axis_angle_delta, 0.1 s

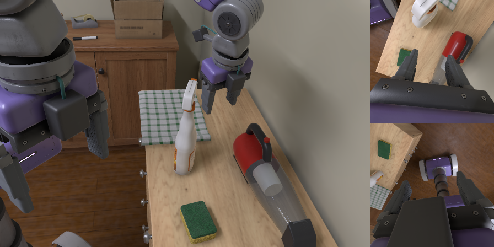R 428 28 406, 0 0 -100, 0 -100 0, 94. L 414 433 289, -14 19 -97, 44 89 11, 56. Camera 677 -98 676, -44 66 -61, 80 59 6

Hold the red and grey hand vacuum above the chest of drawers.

right rotation: -0.23 0.97 0.04 0.1
left position: 3.1 1.6 -2.0; rotation: 0.35 0.31 -0.88 9.1
